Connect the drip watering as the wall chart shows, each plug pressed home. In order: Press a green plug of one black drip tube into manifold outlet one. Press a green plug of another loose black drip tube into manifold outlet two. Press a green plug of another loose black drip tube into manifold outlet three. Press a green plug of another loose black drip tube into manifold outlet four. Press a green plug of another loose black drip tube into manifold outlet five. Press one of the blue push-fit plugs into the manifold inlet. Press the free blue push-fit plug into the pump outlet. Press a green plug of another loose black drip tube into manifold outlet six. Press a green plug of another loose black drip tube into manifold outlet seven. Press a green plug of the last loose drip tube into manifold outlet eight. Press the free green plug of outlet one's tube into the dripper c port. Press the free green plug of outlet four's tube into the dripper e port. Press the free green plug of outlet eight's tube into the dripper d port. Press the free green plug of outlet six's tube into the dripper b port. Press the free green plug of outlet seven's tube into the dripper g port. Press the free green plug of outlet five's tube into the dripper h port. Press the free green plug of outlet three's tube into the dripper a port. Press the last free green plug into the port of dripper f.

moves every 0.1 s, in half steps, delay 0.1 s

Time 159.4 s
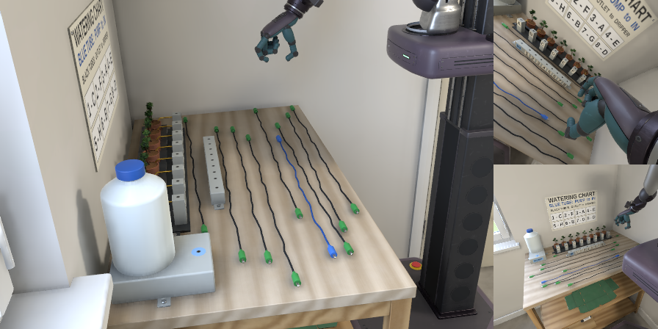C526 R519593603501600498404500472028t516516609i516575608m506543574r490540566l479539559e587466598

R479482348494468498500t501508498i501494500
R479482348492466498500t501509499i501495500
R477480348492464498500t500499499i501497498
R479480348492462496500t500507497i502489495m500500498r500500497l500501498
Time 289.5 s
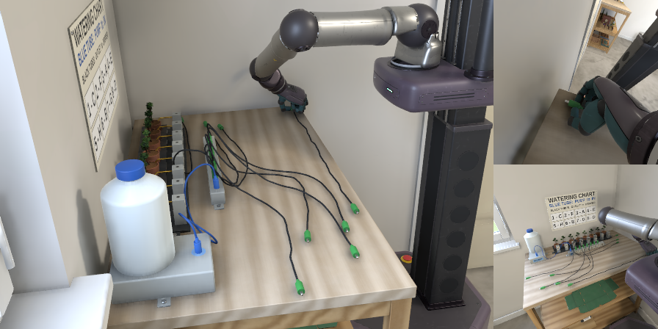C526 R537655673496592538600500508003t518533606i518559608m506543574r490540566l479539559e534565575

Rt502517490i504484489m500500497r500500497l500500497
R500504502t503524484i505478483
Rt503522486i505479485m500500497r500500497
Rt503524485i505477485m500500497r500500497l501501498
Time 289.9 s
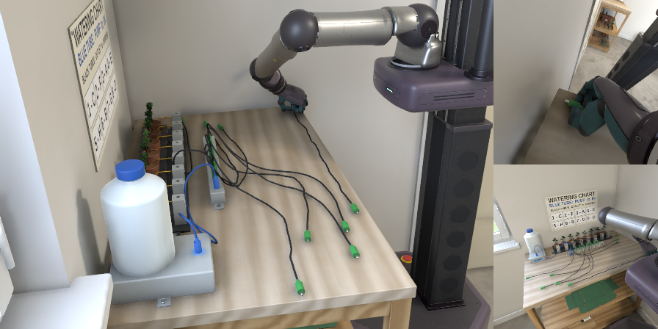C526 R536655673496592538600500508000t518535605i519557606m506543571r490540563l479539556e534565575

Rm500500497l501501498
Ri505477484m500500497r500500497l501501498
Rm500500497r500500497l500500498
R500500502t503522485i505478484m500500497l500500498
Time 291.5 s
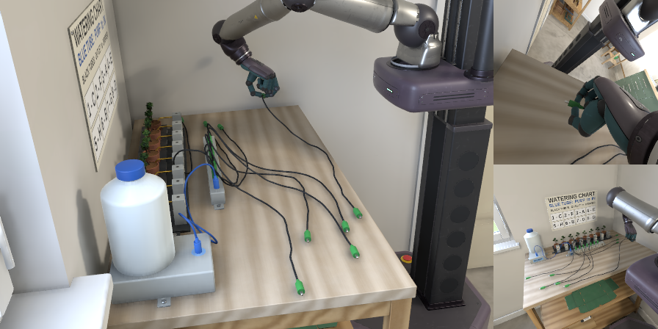C526 R507630634495598483597500476001t518535606i519557608m506545562r490543556l478542550e535542588

R405484391436534521500e493482584
R403492391438536523500e495490578
R399498393438536527500
R397508397442536529500
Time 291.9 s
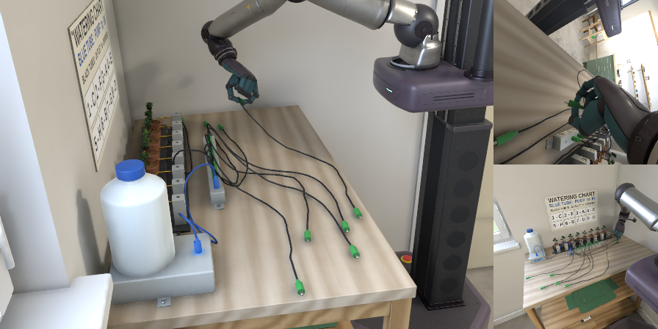C526 R488627614477584452590500457001t518535606i520557607m506545563r490543556l478542550e534540601

R403516411448532529500
R413520427458526526500
R431520449470520520500
R450518467480514514500
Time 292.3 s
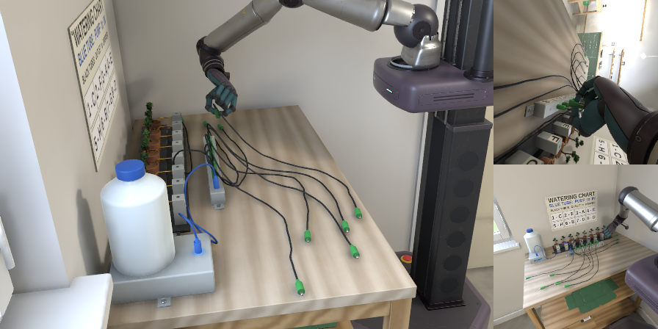C526 R472630600456565438582500443001t518535606i520557607m506545563r490543556l478542550e532546607

R468514480486510508500
R482510490492506506500t502513493i502487492
R492506496t502509496i501491495
R496502498t501506498i501493497
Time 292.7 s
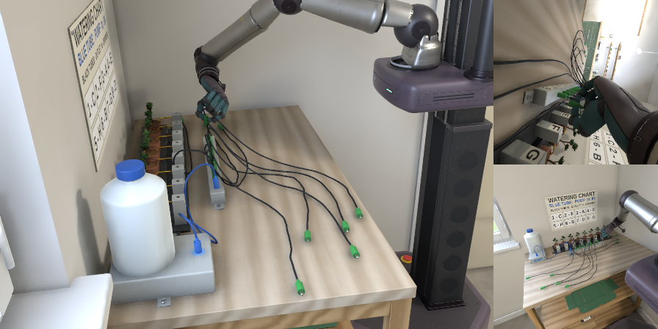C526 R467631597451559436579500439001t518535606i519557607m506545563r490543556l478542550e531549609

Rt501506497
hold
hold
hold
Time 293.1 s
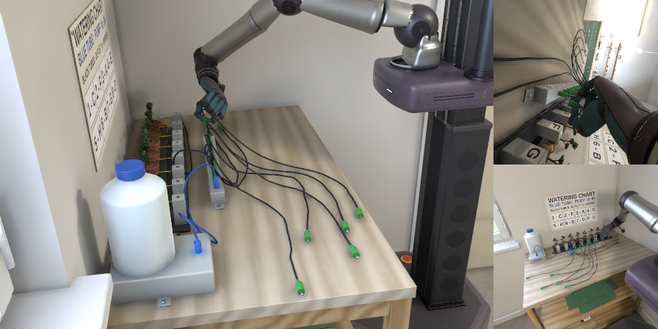C526 R466632597451559436579500439002t518534606i519557608m506545563r490543556l478542550e531549609

hold
R506506498490500506500
R508512498478502510500
R510520498470502514500
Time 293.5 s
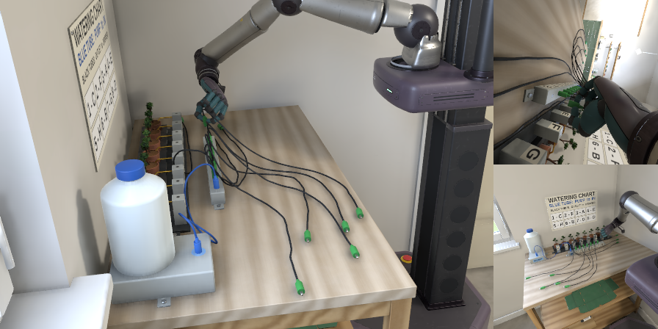C526 R467633596449554433579499439002t518534606i519557608m506545563r490543556l478542550e531551610

R508522500468502516500
R508526498472500514500
R506528500478500512500
R504524498
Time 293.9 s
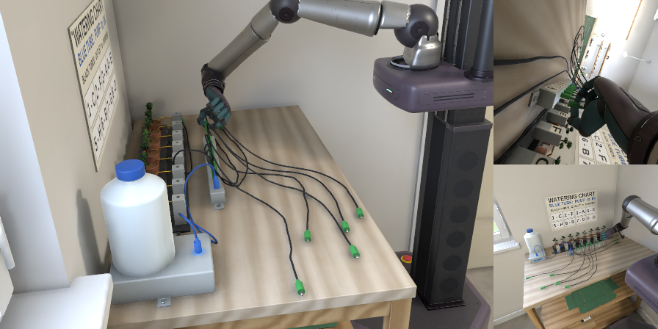C526 R468636596445537425579495439002t518534606i519557608m506545563r490543556l478542550e530558616

R504516500
R502508498
R502506500
R502506500
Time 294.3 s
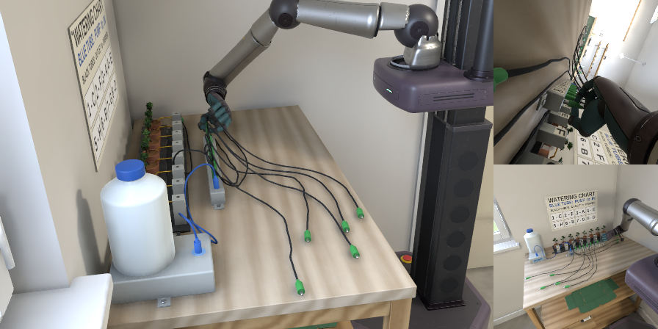C526 R468639596444535425579495439002t518534606i519557608m506545563r490543556l478542550e529560617

R502508502
R502510504
R500512504500500502500t501507497i501492495
R500510504t502509496i502490494l500500501
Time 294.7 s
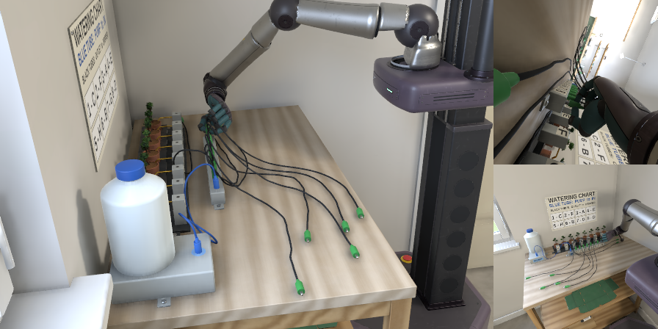C526 R468640596444535425579495439002t517534606i518557608m506545563r490543556l478542550e529562617

Rt502510495i502489493
Rt503512494i503487492
Rt503513493i503486491
Rt503515493i503485491
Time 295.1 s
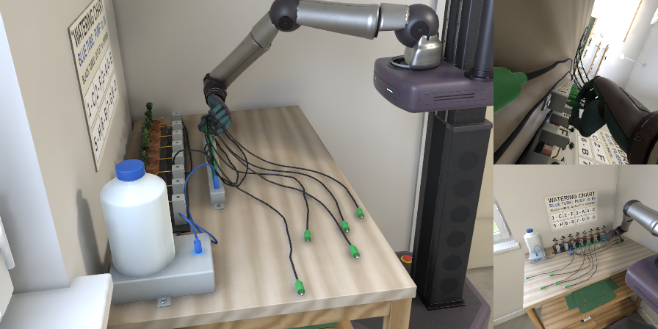C526 R468640596444534425579496439001t517535605i518557607m506545563r490543556l478542551e529562618

hold
hold
hold
R498514504502504500500t503517490i503482488
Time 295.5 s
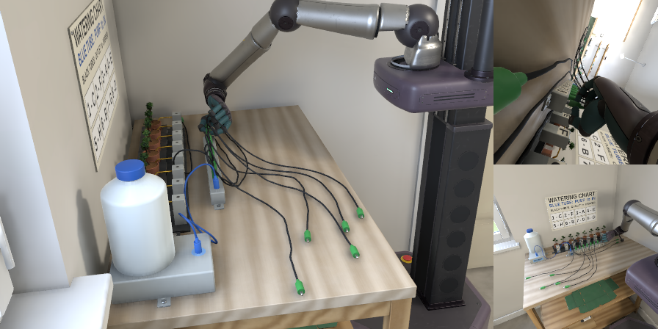C526 R468640596444534425579496439001t517535605i519558607m506545563r490543556l478542551e529562618

R496520506504510500500t504522486i505477483
R496526508504520498500t504523485i505477482
R496530508506528498500t505524485i506475481
R498530510504540498500t504523485i506475482
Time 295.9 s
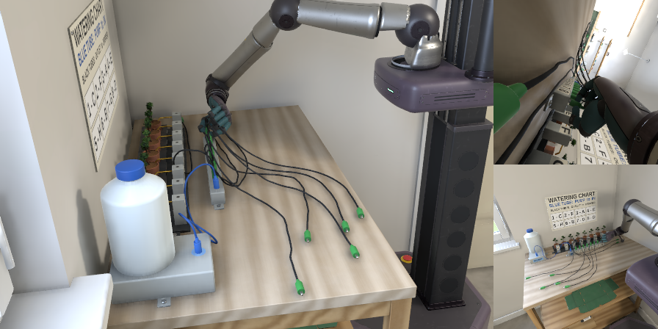C526 R467642597438536431573496432000t517537605i518559608m506545563r490543556l478542551e529560617

R498526510502546498500
R500524510502536498500
hold
hold
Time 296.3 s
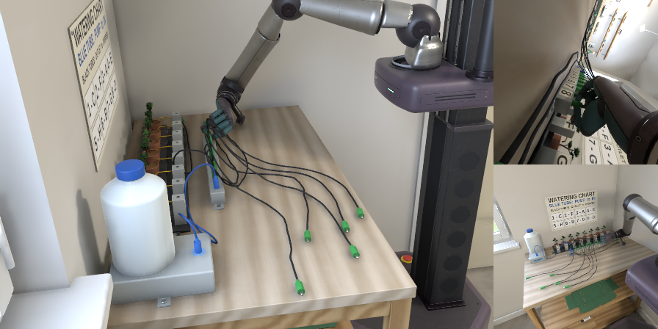C526 R467643597425537445558496418000t514538604i518560608m506545563r490543556l478542551e531554615

R498520510502504500500
hold
hold
R504504498t506517489i505479487
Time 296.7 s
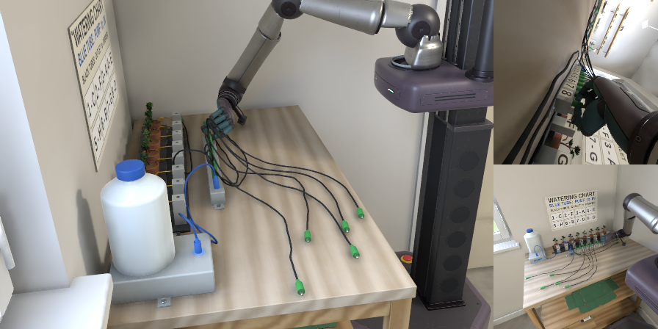C526 R467643597424537446557495418000t513538604i518560608m506545563r490543556l478542551e531553615

R512490488t502506497i502492497
R512488486t500499500i500501500
Rt499498499i499504500
R510492494t499497499i499506500
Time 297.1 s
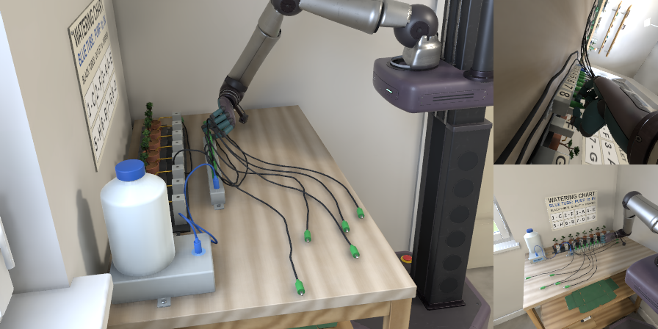C526 R467642597424538447556496417003t514535606i518560608m506545563r490543556l478542551e531550614

R512494498t501494501i499507500m500499505r500498504l501498503
R518494506t502494501i499504500m500498507r500499503l500499503
R526494514t504495500i500501500m500499508r500498507l500499504
R532488520m500500506r500500504l500499502
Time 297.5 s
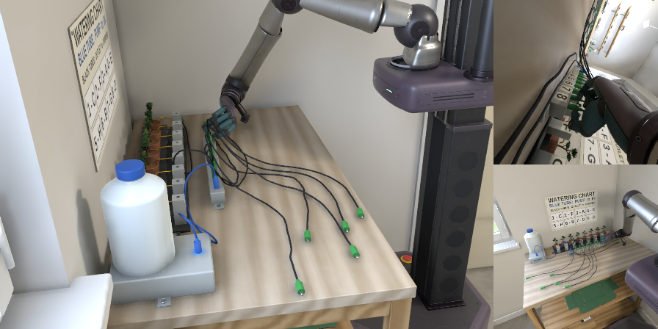C526 R470641597424537447556496417012t516527607i517566608m506543569r490542560l478541554e532549614

R532482522t501500500m500500505r500500504l501498504
R522482516t500502500r500500502
Rr500500502l501499504
Rr500500502l501500502
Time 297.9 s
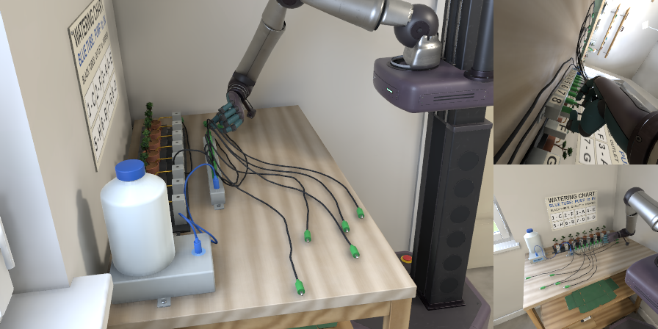C526 R474639600424537447556496417011t518528606i518566608m506543574r490541564l479539558e533546615

Rr500500502
Rr500499501
R502496502
R502478508500506500500
R500456520496514498500
R492446536490536496500
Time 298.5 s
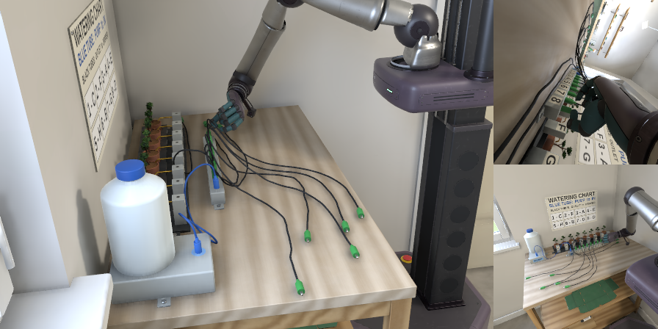C526 R474637600423537448555496416011t517529606i518566608m506543574r490540566l479539559e534543615

R484450548486556494500
R475464556484570492500
R471474558484576492500
R465484562484578490500
